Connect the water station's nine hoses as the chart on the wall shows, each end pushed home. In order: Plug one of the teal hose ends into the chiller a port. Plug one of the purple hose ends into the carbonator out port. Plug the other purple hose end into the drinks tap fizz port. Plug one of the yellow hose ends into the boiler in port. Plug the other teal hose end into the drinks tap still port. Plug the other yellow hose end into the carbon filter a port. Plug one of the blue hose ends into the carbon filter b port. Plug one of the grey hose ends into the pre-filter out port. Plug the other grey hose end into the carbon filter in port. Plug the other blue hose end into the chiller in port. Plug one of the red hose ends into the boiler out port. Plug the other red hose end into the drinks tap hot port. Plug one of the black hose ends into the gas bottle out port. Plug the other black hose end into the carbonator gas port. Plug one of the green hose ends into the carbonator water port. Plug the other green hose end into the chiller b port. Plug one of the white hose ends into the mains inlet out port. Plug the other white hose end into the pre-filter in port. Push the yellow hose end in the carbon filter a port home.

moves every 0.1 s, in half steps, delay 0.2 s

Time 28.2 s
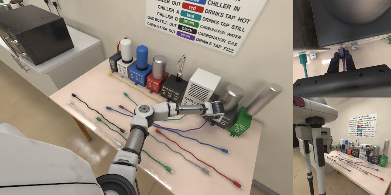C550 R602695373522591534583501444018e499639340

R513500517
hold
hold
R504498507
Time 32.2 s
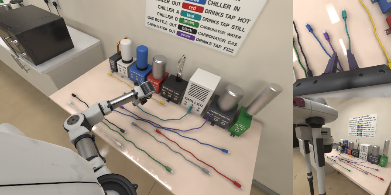C550 R485687394471591531572500570028e427640325

R431520512501486502500e480506480
R454518506500492500500e488508487
R476510504500496500500e494504493
Re498498499
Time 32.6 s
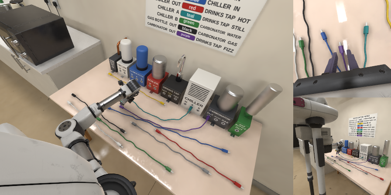C550 R462692398465591524555500583028e421642319

hold
hold
R502518501
R503540503
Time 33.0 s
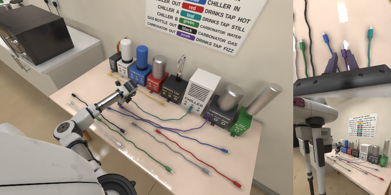C550 R459693398464591523554500584028e420642318

R503552503
R502552501
R500540500
R500526500e502506499
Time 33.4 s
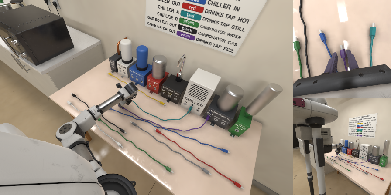C550 R460700399464591523554500584028e421646318

R500512500
R500504500
hold
hold
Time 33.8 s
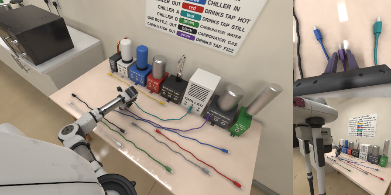C550 R460706399464591523554500584028e422648318

R500500500500500500472
hold
hold
hold
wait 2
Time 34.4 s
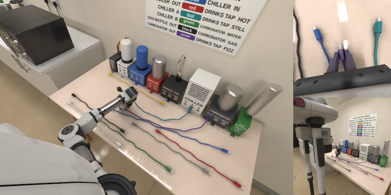C550 R460706399464591523554500584018e422648318

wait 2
R502482499
R506460500500504500500
R517438502500510500500
R529424500500516500500e499462513
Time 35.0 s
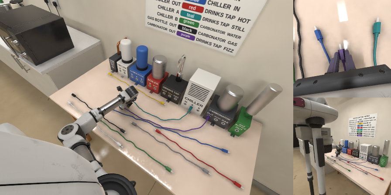C550 R460704399464591523554500584018e421648318

R554414500500530500500e503452518
R577416500500544500500e510452522
R593432500500552500500e516464522
R601452500500556500500e520476521
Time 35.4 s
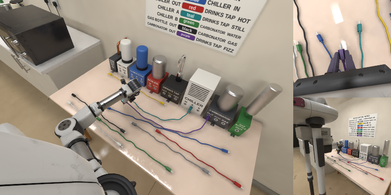C550 R469687399469591529568500573018e421640320

R603470499500558500500e522484521
R603482497500560500500e524490520
R603492497500558500500e526496520
R603498497500558500500e529494521
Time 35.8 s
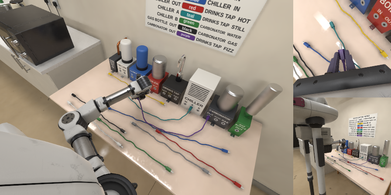C550 R490678399483591539592500539018e425634325

R605506497500558500500e533500522
R605512497502558499500e535504522
R607522496502558499500
R605530497500558500500
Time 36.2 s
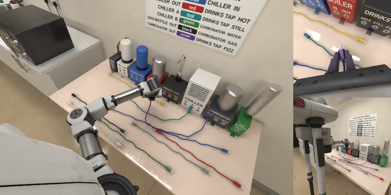C550 R512678398501591542600500497018e432633330

R604546501499556498500
R599556506499550498500e553526519
R582558513502536499500e552522517
R561552519502524499500e547518514
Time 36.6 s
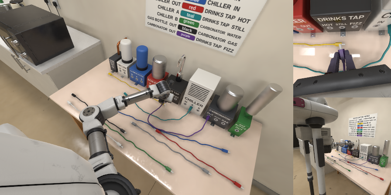C550 R535686398519591538590500456018e442637334

R539536523
R522518521500504500500
R509508512
hold
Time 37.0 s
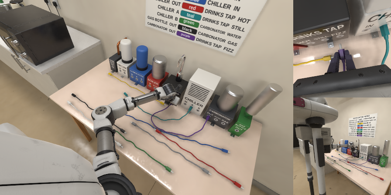C550 R547695402525590535582500442018e453641338

hold
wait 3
R502500501
R507502504500498500500
R510502506
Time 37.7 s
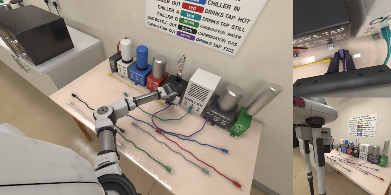C550 R547696403525590535581500442018e454641338

R510502508
R510500508
R508500508
R506500509
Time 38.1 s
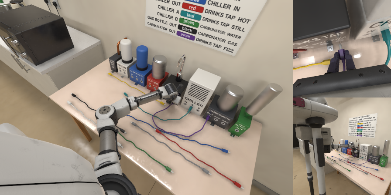C550 R549697404524591535582500442018e457641339

R506500509
R506500509
R507500511
R507498511
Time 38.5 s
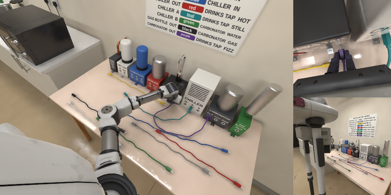C550 R551697406524591535582500442018e459641339

R509500512
R510500514
R509500512
R510500516
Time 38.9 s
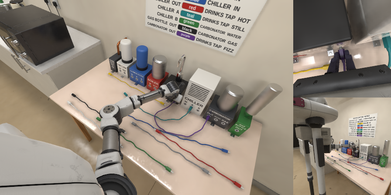C550 R552697408524591534582500442018e461641340

R513500519
R513500519
hold
R509500512
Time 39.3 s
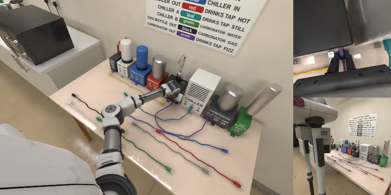C550 R553697409523591534582500442018e464641340

R506500509
R503500503
R501500502
R499500498
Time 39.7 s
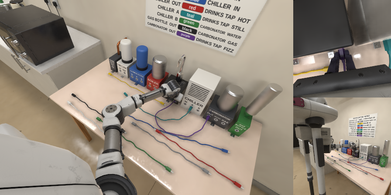C550 R553697409523591534582501442018e464641340

hold
hold
R500500500500500500510
Re501492502
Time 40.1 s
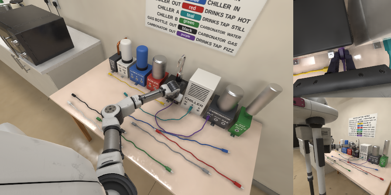C550 R553697409524591535582501442018e462641340

R501500502
hold
hold
hold
